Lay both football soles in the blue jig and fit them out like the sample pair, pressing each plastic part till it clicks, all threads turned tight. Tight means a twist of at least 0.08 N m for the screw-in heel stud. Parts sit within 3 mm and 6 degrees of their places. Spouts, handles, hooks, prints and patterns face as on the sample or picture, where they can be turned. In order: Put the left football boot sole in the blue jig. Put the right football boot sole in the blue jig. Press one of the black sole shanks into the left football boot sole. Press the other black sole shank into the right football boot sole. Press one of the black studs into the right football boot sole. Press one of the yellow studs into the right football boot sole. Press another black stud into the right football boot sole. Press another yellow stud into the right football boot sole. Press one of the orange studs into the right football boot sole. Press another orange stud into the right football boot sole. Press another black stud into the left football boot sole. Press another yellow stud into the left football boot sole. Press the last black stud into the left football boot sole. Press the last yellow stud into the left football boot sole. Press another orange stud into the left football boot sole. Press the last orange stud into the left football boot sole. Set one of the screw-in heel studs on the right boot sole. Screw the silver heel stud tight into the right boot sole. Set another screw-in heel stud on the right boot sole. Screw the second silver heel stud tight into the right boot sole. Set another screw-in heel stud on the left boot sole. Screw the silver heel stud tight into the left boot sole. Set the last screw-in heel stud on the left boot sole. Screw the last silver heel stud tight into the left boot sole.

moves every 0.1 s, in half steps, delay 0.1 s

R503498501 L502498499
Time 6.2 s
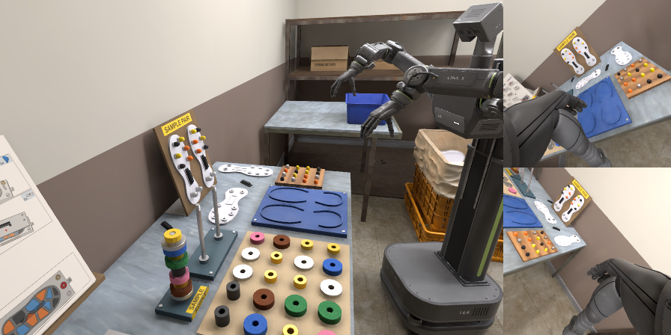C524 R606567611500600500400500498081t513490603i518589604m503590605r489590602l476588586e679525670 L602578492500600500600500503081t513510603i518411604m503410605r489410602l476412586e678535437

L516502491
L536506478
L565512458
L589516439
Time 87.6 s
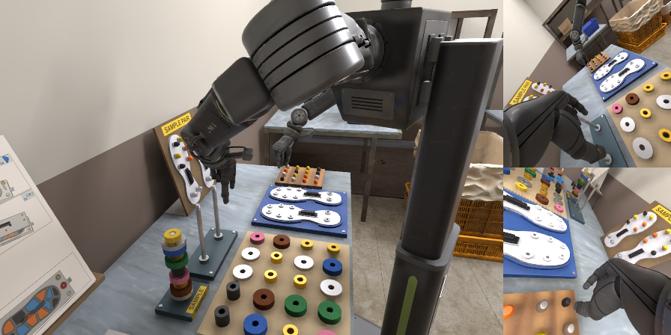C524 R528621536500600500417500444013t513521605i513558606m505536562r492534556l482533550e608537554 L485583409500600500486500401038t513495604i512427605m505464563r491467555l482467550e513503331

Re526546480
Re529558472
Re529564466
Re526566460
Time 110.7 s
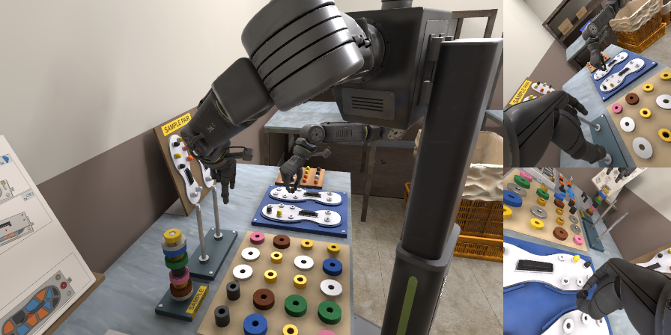C524 R531623482501600501418501443005t513527603i513551604m506538553r491536547l482535543e621578514 L485583409500600500486500401038t513495604i512427605m505464563r491467555l482467550e513503331

R483522396
R490532428
R496530460498500501500
R499524483
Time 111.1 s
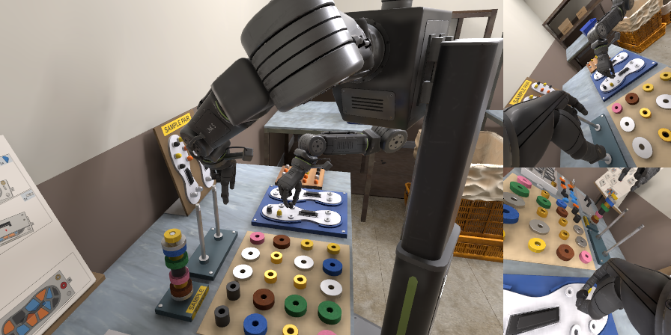C524 R528625464501600501418501443005t513527603i513551604m506538553r491536547l482535543e615583502 L485583408500600500486500401038t513495604i512427605m505464563r491467555l482467550e513503331

R502514495
hold
hold
hold
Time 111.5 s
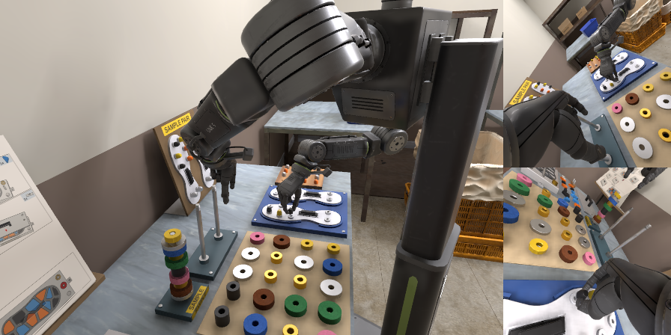C524 R527629461500600500417500444005t513527603i513551604m506538553r491536547l482535543e615584500 L485583409500600500486500401038t513495604i512427605m505464563r491467555l482467550e513503331

hold
R504504500t501518494i503482493m500500501
R506508499t503528487i506473486
R505512498t503528487
R505512498t504529486i506472485
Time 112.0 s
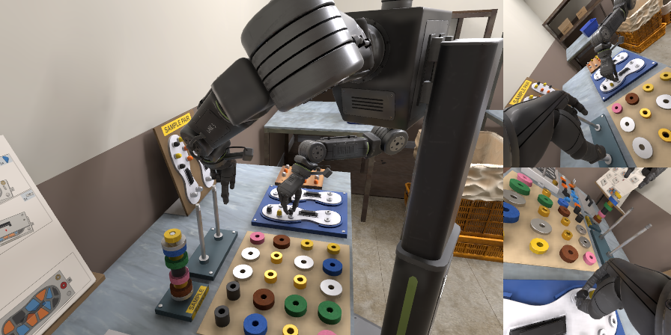C524 R527629461500600500417500444005t513527603i513551604m506538553r491536547l482535543e615584500 L485583409500600500486500401038t513495604i512427605m505464563r491467555l482467550e513503331

R504512498m500500499
R503512501
R503514501
R503518501
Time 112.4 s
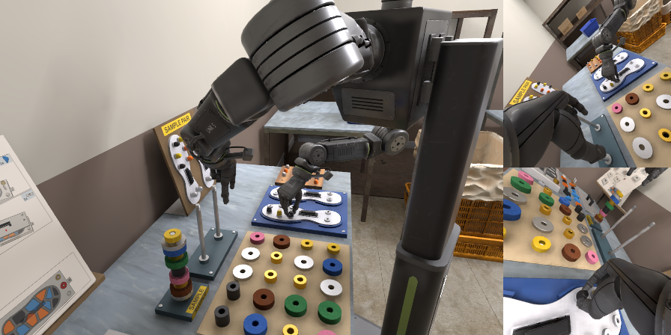C524 R528631460500600500417500444004t512527603i513550604m506538553r491536547l482535543e616584500 L485583409500600500486500401038t513495604i512427605m505464563r491467555l482467550e513503331

R503522501
R503526501
R503530501
R503532501
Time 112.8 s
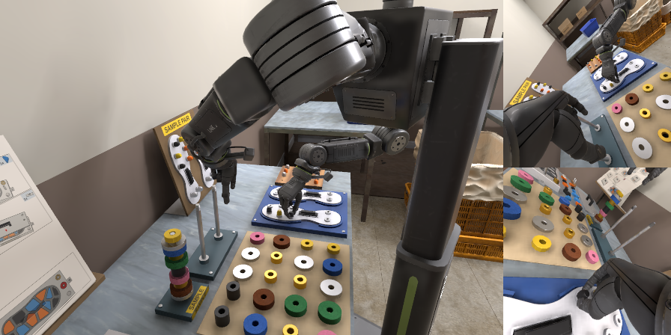C524 R528632460500600500417500444004t512527603i513550604m506538552r491536547l482535543e615584500 L485583408500600500486500401038t513495604i512427605m505464563r491467555l482467550e513503331

R503532501
hold
Ri505475487
hold
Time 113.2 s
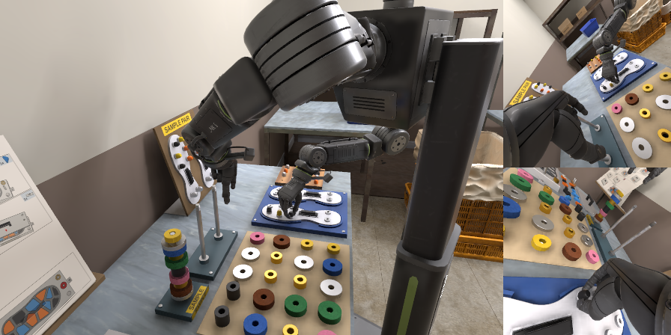C524 R527633460499600500417499444004t511526603i514549603m506538552r491536547l482535543e615584500 L485583408500600500486500401038t513495604i512427605m505464563r491467555l482467550e513503331

hold
R503516503t503516495i502487495
R503506503t501500500i500499500e506502493
R503504503t500499500i500501500
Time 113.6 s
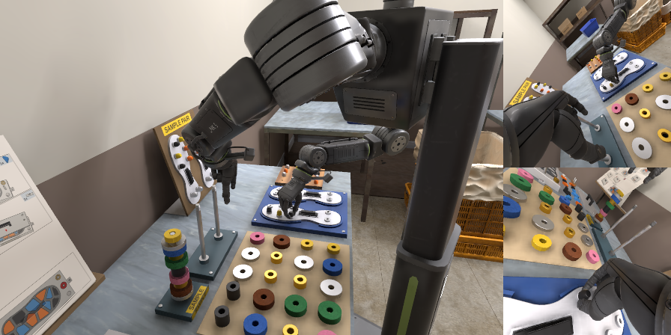C524 R527633460499600500417499444004t510526603i514549603m506538552r491536547l482535543e615584500 L485583408500600500486500401038t513495604i512427605m505464563r491467555l482467550e513503331

R503500503t500498500i500501500
R503494503t501498500i500501500
R503488503
R503480501
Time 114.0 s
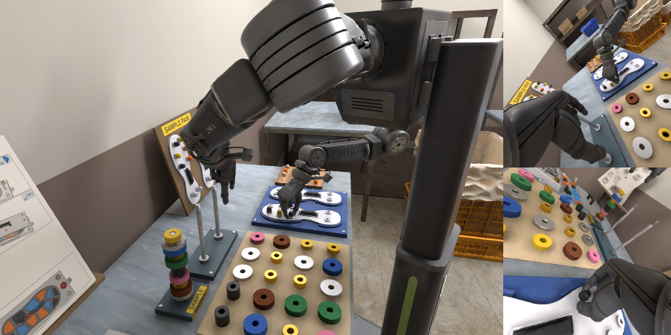C524 R528633460500600500417500444008t510523603i513551603m506538552r491536547l482535543e616584499 L484583408500600500486500401038t513495604i512427605m505464563r491467555l482467550e513503331

R503472503
R506464515
R513458534
R524462570t500499500i500501500m500499503r500499502l500500501
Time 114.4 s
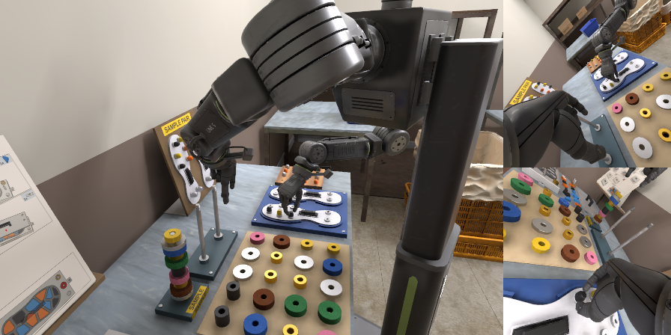C524 R528629461500600500417500444010t511523603i513552604m506538552r491536547l482535543e616584500 L485583408500600500486500401038t513495604i512427605m505464563r491467555l482467550e513503331

R534468603t501498501i500503501m500499506r500499503l500500503
R543480632i499504502m500498506l501498503
R547488647i499504501m499500505r500499505l500499503
R549494656t501500500m499500504l501498503
